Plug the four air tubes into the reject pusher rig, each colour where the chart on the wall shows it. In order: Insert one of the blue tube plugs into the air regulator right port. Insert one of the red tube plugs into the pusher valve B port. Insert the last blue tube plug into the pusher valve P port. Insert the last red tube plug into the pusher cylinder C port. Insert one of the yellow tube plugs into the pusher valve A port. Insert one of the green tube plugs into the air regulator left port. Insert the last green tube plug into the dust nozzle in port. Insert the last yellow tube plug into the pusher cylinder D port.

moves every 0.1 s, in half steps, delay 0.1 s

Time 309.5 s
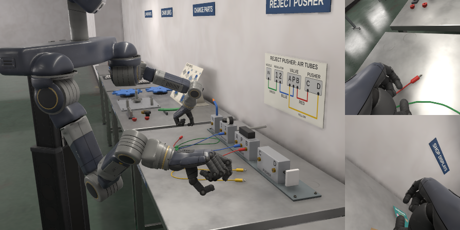C514 R527595458558579478581441502014t517526606i517567607m506544575r490540566l478539559e444616517 L512633714518597513587490452011t517472606i518435608m507457574r490460566l478461560e455553694

L474546536482488524500
L483544519488492516500
L492536509495496507500
L495518503
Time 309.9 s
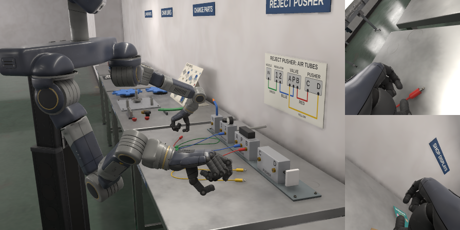C514 R528595459557579478581441502014t517526606i517567607m506544575r490540566l478539559e444616517 L506644723501600500593499462011t517472606i518435608m507457574r490460566l478461560e463560692

hold
hold
L497498499
hold
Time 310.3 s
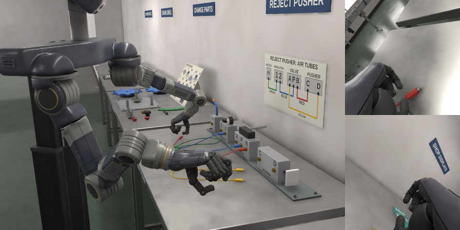C514 R527595458558579478581441502014t517526606i517567607m506544575r490540566l478539559e444616517 L505646723499600499593500463011t517472606i518435608m507457574r490460566l478461560e465562692

hold
L499498498
L500498500
hold
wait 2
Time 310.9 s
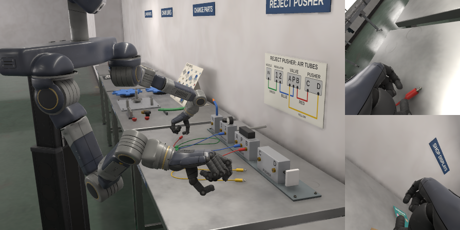C514 R527595458558579478581441502014t517526606i517567607m506544575r490540566l478539559e444616517 L506646724500600500593500463011t517472606i518435608m507457574r490460566l478461560e465562692

L497510502
L497520506
L497526506502498499500
L498526504
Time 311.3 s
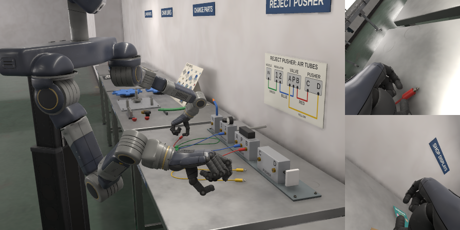C514 R527595458558579478581441502014t517526606i517567607m506544575r490540566l478539559e444616517 L505649725500600500593500463011t517472606i518435608m507457574r490460566l478461560e466564691

L498520501e511508496
L497512499
L497506499
hold
